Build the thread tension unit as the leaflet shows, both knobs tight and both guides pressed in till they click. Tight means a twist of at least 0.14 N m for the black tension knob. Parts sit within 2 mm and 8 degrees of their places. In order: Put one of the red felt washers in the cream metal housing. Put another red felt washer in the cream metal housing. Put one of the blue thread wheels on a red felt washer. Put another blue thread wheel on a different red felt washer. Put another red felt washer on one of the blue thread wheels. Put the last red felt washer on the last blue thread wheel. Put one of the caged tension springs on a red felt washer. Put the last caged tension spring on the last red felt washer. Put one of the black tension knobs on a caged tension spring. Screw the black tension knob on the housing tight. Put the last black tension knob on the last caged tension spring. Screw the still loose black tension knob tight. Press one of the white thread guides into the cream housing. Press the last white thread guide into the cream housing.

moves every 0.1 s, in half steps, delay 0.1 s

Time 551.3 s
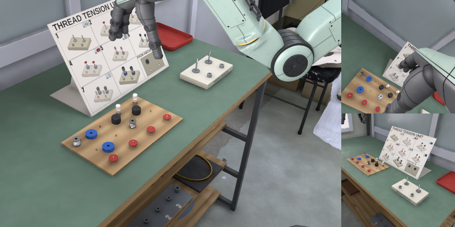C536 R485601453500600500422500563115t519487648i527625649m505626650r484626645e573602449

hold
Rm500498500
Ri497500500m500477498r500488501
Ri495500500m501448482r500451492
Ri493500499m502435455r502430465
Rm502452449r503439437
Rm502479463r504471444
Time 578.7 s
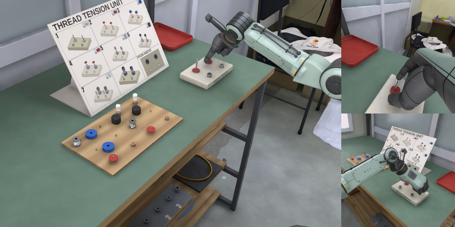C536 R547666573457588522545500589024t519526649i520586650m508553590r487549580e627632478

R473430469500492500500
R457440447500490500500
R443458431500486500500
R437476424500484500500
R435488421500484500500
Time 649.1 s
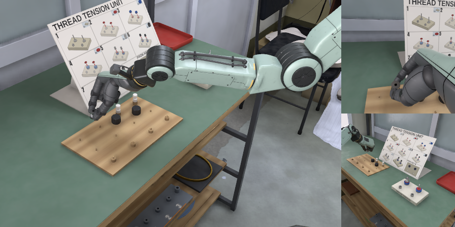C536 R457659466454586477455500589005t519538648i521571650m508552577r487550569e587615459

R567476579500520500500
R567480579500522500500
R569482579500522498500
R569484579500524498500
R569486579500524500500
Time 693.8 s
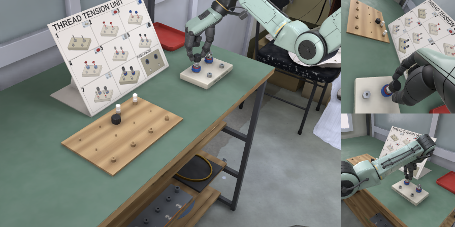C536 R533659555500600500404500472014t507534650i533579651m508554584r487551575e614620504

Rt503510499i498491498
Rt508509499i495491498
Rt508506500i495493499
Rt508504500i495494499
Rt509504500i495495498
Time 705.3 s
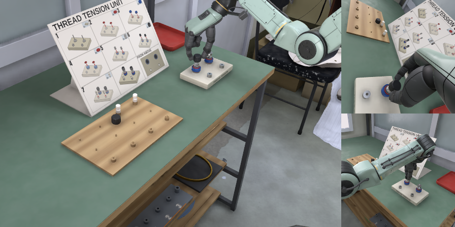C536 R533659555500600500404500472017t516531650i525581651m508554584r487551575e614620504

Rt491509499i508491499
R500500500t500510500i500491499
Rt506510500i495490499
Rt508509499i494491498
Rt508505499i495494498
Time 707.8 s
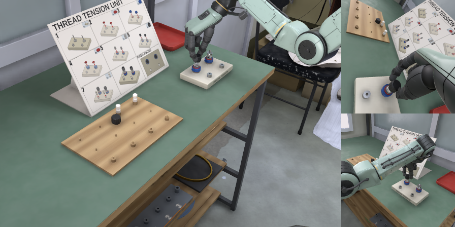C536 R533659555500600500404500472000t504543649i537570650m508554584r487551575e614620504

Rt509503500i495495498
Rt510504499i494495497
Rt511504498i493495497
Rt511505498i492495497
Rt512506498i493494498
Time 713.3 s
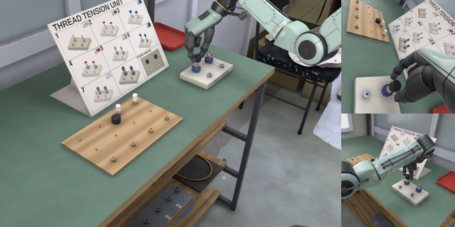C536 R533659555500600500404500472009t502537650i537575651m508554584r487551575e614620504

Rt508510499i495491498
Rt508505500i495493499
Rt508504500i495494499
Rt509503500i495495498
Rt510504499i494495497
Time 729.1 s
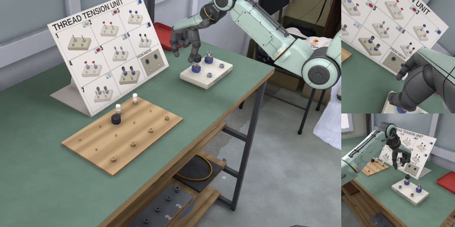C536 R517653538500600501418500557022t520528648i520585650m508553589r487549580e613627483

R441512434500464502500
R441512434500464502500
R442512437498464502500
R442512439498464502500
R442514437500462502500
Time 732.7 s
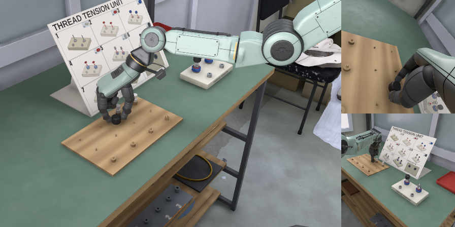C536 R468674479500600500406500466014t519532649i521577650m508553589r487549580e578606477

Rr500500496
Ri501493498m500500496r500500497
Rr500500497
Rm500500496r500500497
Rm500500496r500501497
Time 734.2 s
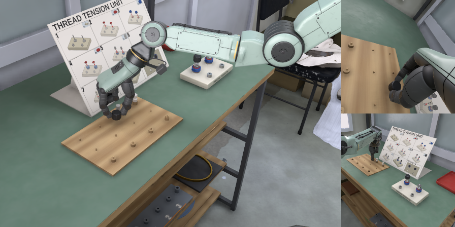C536 R468669479500600500406500466013t520533648i521576650m508554576r487551568e579607477

R542434550500504500500t502508499i500494499r500501499
R557446567
R565464577498504498500
R568478583498506498500
R570486586500506498500
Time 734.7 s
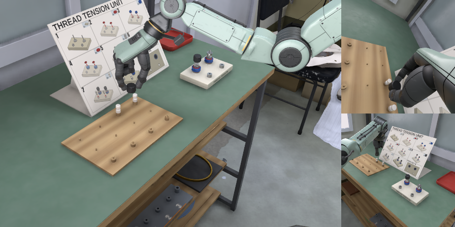C536 R480653494499600500405499469012t520534649i520577650m508554576r487552567e588614482

R570490584500506498500
R572492584500506498500
R572494586500506498500
R570496586500506498500
R570498586500506498500
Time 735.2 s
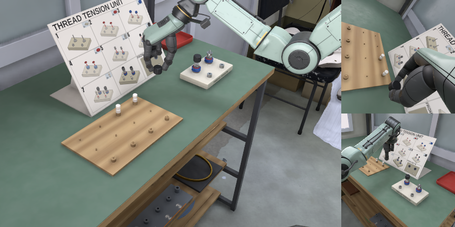C536 R500650517499600500403499475012t520534649i520577651m508554576r487552567e600619489

R570500584498506498500
R570500584498506498500
R570500586500506498500
R570500586500506498500
R570500584500504498500
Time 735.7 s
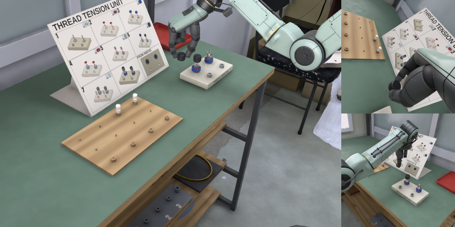C536 R519649541499600500402499481012t520534649i520577651m508554576r487552567e609621497

R570500584500504498500
R570500584500506498500
R567504579
R560510572500504498500
R547520557
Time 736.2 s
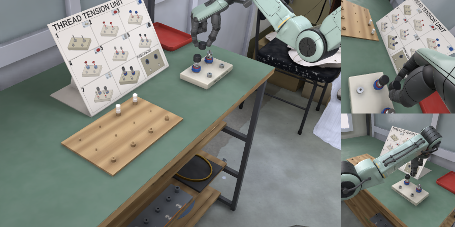C536 R538650564499600500401499485012t520534649i520577651m508554576r487552567e616619507

R528526536
R513524517
R505512505
hold
Rt500506499i501492498
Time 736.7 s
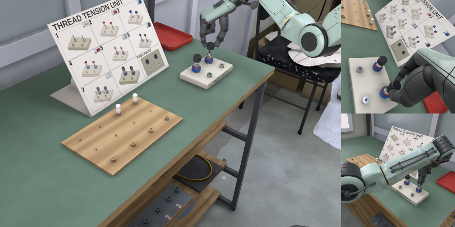C536 R546655573500600499401500486012t520534649i520577651m508554576r487552567e618618511

hold
R500500502
R498502502
R498506502
R498510502
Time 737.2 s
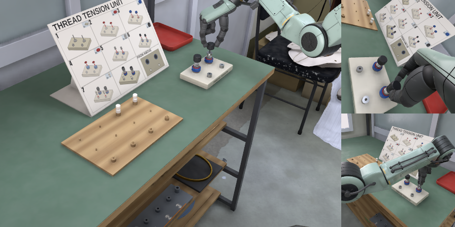C536 R545655573500600500401500486012t520534649i521577650m508554576r487552567e618618511

R500510500
R500510500
R500512500
R500512500
R500508500
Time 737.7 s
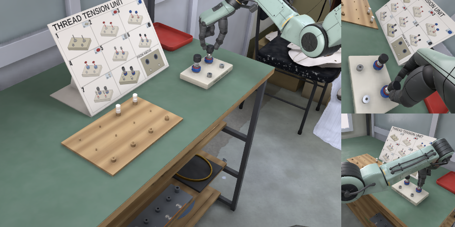C536 R545658573500600500401500486012t520533649i521576650m508554576r487552567e618618511

hold
R500500502
hold
Rt501508498i501494498
R500502500
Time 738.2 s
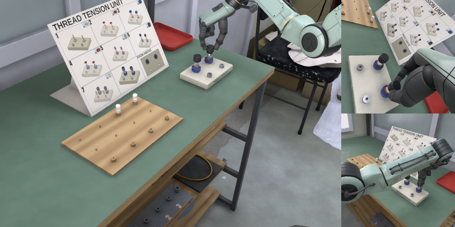C536 R545658573500600500401500486012t520533649i521576650m508554576r487552567e618618511

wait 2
Rt501504499i501496499m500500501r500500501
Rt500496500i500504500m500500503r500499502
Rt498495500i501505500r500499503
Rt493497500i507503500m500500503r500499503
Rt486502500i513498500m500500503r500500503
Rt483508500i516493500r500500502
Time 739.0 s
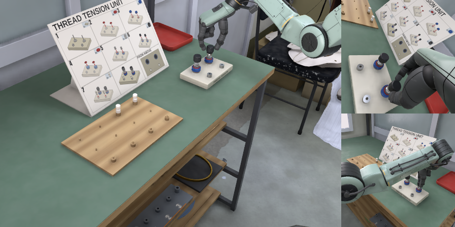C536 R545658573500600500401500486018t518530649i523580650m508554579r487551570e618618511

Rt487510500i512491500m500500502r500500502
Rt495510500i504491500m500500502
Rt504510500i497490499
Rt508510500i494490498
Rt508505500i495494498m500500501r500500501
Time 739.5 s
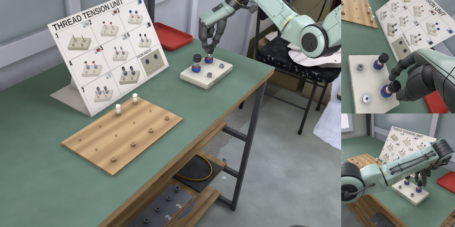C536 R545658573500600500401500486001t502541649i538569650m508554583r487551572e618618511

Rt508504500
Rt509503499i495496497
Rt510503499i494496498
Rt511503498i492496497
Rt512504499i492495498
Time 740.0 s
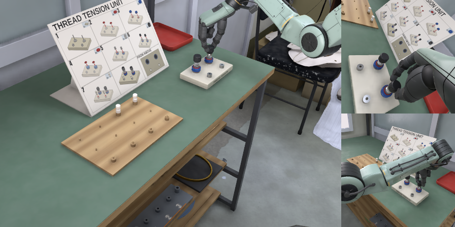C536 R545658573500600500401500486004t507539649i534571650m508554583r487551573e618618511

Rt512505498i492495497m500500501
Rt512507498i494493498
Ri496493498r500499501
Rt505499500i497501500
Rt503496500i499504500
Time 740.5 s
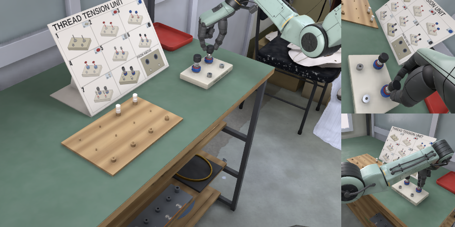C536 R545659574500600500401500486012t518534649i522576650m508554584r487550574e618618511

Rt501495500i500505500
Rt496497500i504503500
Rt489501500i511499500
Rt484506500i516494500
Rt485509500i515492500
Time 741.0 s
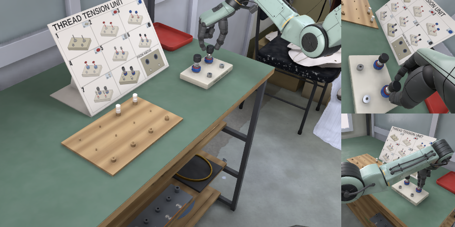C536 R545658573500600500401500486018t515529649i526580650m508554584r487550574e618618511

Rt492510499i507492499
Rt501510499i499491498
Rt507510499i494490498
Rt509506500
Ri496495499
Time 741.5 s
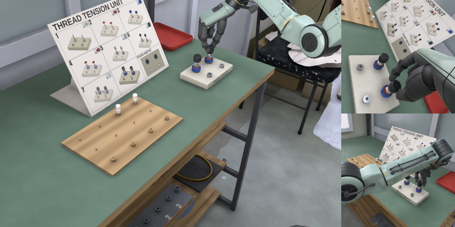C536 R545658573500600500401500486000t504542649i537569649m508554584r487550574e618618511

Rt508504500i495495498
Rt509503500i494496498
Rt510503499i493496498
Rt512504498i493496497
Rt513505498i493495497
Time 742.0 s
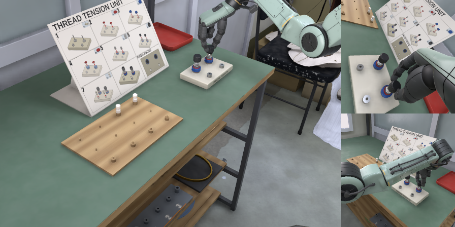C536 R545658573500600500401500486006t507538649i532572650m508554584r487550574e618618511

Rt512506498i493494497
Rt510508498i494493498
Rt506499500i496501500
Rt503497500i498503500
Rt502495500i500505500
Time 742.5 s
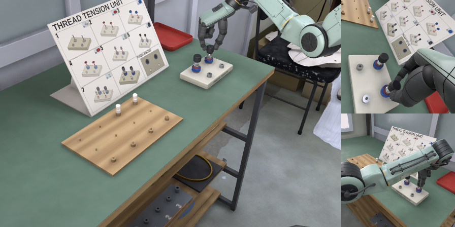C536 R545658574500600500401500486012t518534649i521576650m508554584r487550574e618618511

Rt499497500i502504500
Rt492499500i509501500
Rt485504500i514496500
Rt483509500i516492500
Rt489510500i510491500
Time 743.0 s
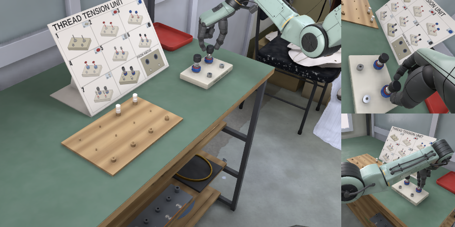C536 R545658573500600500401500486017t512530649i530579650m508554584r487550574e618618511

Rt498510499i502491499
Rt506510499i496490498
Rt508509499i494491498
Rt508505500i495494498
Rt508504500i495495498
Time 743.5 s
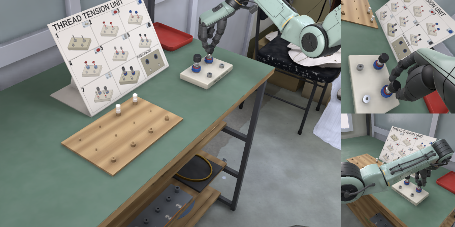C536 R545658573500600500401500486000t504542649i537568650m508554584r487550574e618618511

Rt509503500i495496498
Rt510503499i494496498
Rt511503499i493496498
Rt512504498i492495497
Rt512506498i492494497
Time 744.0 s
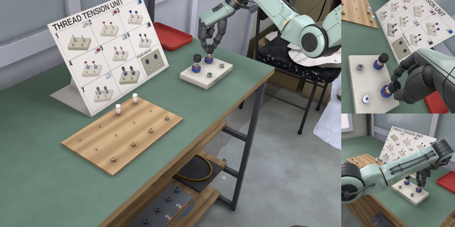C536 R545658573500600500401500486007t509537649i531573650m508554584r487550574e618618511

Rt512507498i494493498
Ri496493498
Rt504499500i497502500
Rt502496500i499505500
Rt501495500i501505500
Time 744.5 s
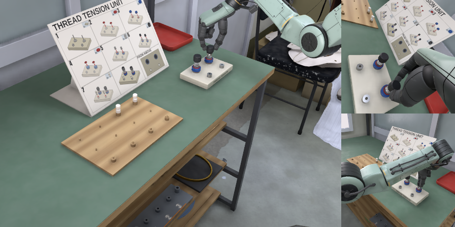C536 R545658574500600500401500486012t519533649i521576650m508554584r487550574e618618511

Rt495497500i506503500
Rt487502500i512498500
Rt483507500i516493500
Rt486509500i514491500
Rt495510499i506491499
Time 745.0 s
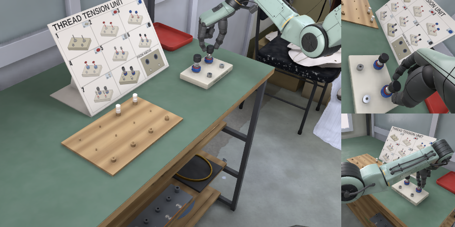C536 R545658573500600500401500486015t508532649i533578650m508554584r487550574e618618511

Rt503510499i498491498
Rt508510499i494490498
Rt508505500i494493498
Ri495495499
Rt508504500i495495498
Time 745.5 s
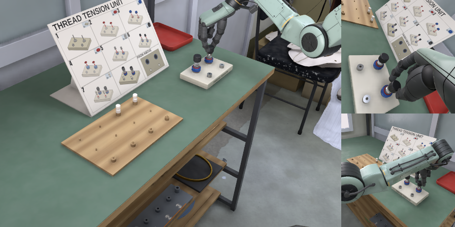C536 R545658573500600500401500486000t504542649i537568650m508554584r487550574e618618511

Rt509503499i494496498
Rt511503499i493496498
Rt512504498i492496497
Rt513505498i493495497
Rt512507498i494494497
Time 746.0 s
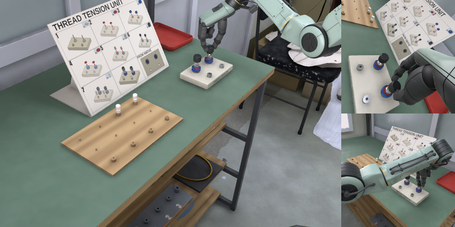C536 R545658573500600500401500486008t510536649i529573650m508554584r487550574e618618511

Rt510508498i495493498
Rt505499500i496501500
Rt502497500i498504500
Rt501495500i500505500
Rt498497500i504503500
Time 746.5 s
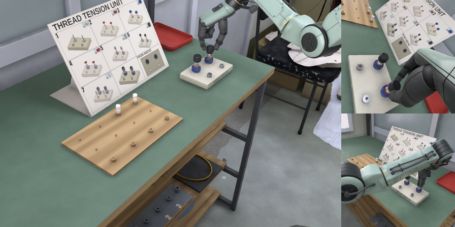C536 R545658573500600500401500486014t519532649i521577650m508554584r487550574e618618511

Rt491500500i510500500
Rt484505500i515495500
Rt484509500i515492500
Rt490509500i508491500
Rt500510499i501491499
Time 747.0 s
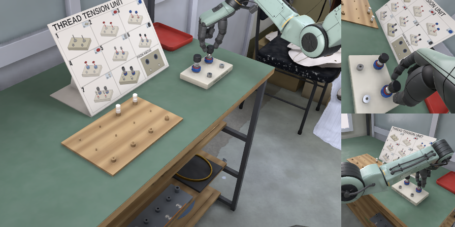C536 R545658573500600500401500486012t505533649i536576650m508554584r487550574e618618511

Rt506510499i495490498
Rt508509499i494491498
Rt507505500i495494498
Rt508504500i495495498
Rt509503500i495496498
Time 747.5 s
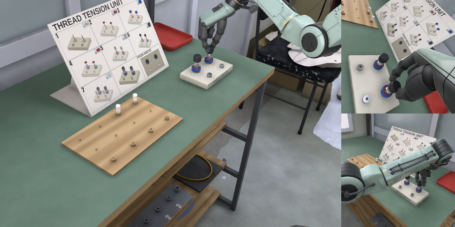C536 R545658573500600500401500486001t504542649i536569650m508554584r487550574e618618511

Rt511503499i494496498
Rt512504498i493496497
Rt512505498i492495497
Rt512506498i492494497
Rt511507498i494493498
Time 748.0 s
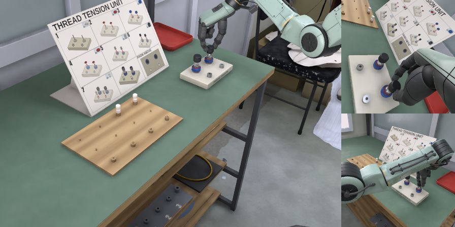C536 R545658573500600500401500486009t511536649i528574650m508554584r487550574e618618511

Rt509508498
Rt504498500i498502500
Rt502495500i500505500
R500500498t499496500i501505500
Rt493498500i507502500
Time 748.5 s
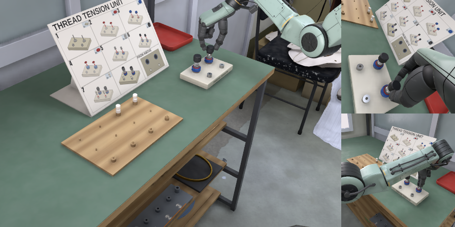C536 R545658574500600500401500486015t520532649i521578650m508554584r487550574e618618511

Rt486503500i513497500
Rt483508500i516492500
Rt488510500i512491500
Rt496509499i504491499
Rt504510499i497491498
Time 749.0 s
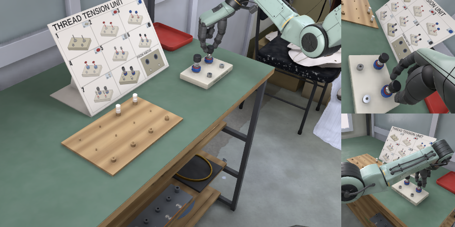C536 R545659573500600500401500486009t502536649i538574650m508554584r487550574e618618511

Rt508510499i494491497
Rt508505500i495494498
Rt508504500i495495498
Rt509503499i495495498
Rt510503499i494496498
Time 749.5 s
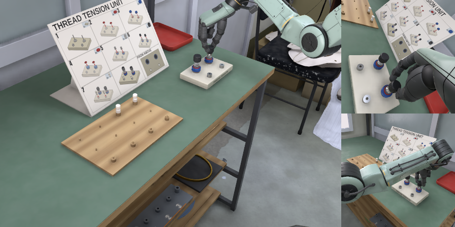C536 R545659573500600500401500486001t504541649i536569650m508554584r487550574e618618511

Rt511504499i493496498
Rt512504499i492495498
Rt512506499i492494498
Rt511507498i493493498
Rt510508498
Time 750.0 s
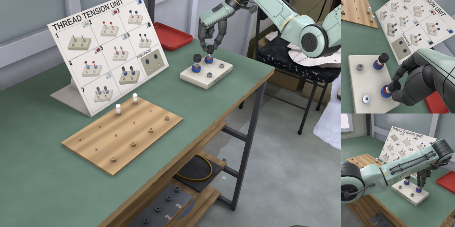C536 R545659573500600500401500486010t513535649i526575650m508554584r487550574e618618511

Rt504499499i497501499
Rt502496499i499504499
Rt501496500i500505500
Rt496497500i504503500
Rt489501500i511500500
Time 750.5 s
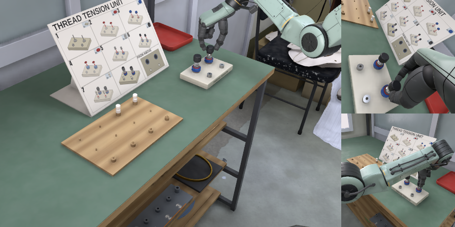C536 R545659573500600500401500486016t520531649i521579650m508554584r487550574e618618511

Rt484506500i516494500
Rt485509500i515492500
Rt492509500i507491500
Rt500510500i499491499
Rt506510499i494490498
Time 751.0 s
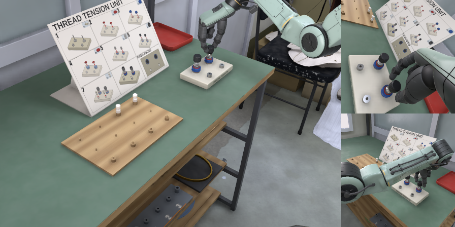C536 R545659573500600500401500486007t502537649i539572650m508554584r487550574e618618511

Rt509507500
Rt508504500i495494498
Rt508504500i495495498
Rt509503499i494495497
Rt511504499i494496498
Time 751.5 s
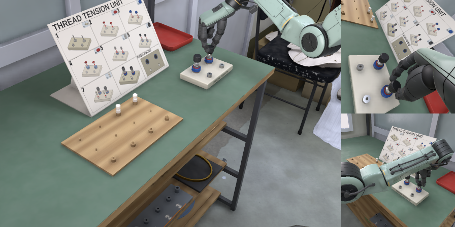C536 R545658573500600500401500486002t505540649i535570650m508554584r487550574e618618511

Rt512504498i493495497
Rt512505498i492495497
Rt512506498i493494497
Rt510508498i494493498
Rt505499500i496501500
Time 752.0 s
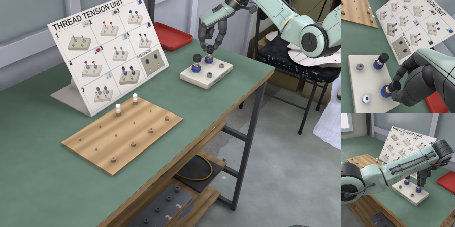C536 R545659573500600500401500486011t515535649i525575650m508554584r487550574e618618511

Rt503497500i498503500
Rt502495500i500505500
Rt499496500i502504500
Rt491499500i508501500
Rt485504500i514496500
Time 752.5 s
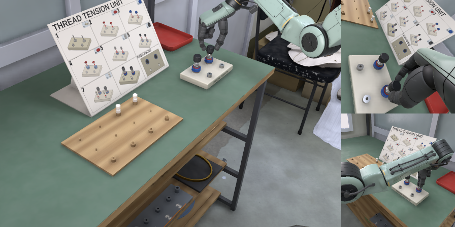C536 R545658573500600500401500486018t520530649i522580650m508554584r487550574e618618511

Rt483509500i516492500
Rt489510500i510491500
Rt498510499i503491499
Rt505510499i496490498
Rt508509499i494491498
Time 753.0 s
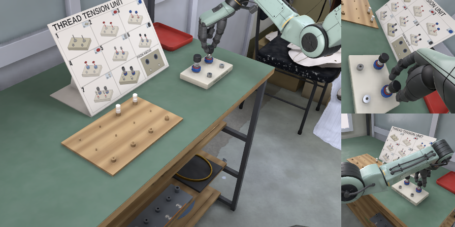C536 R545659573500600500401500486004t501539649i539571650m508554584r487550574e618618511

Rt508505500i495494498
Rt508504500i495495498
Rt509503500i494495498
Rt510503499i493496498
Rt511504498i493496497
